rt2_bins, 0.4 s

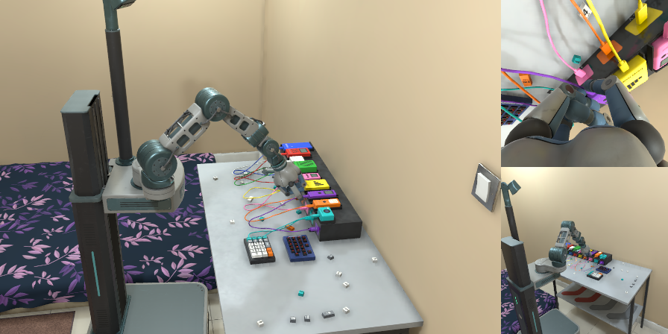R 629 11 90, 52 6 -85, 85 9 52, 0, tips 0 21 128, 11 0 157, 0 -19 95, -9 0 157. Base. Camera 322 -1707 1115, 6 89 -46, 100 -5 2

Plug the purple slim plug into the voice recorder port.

0 129 128 128 128 128 128 255 128 128 128 126 128 129 128 128 128 127 128 129 128 128 128
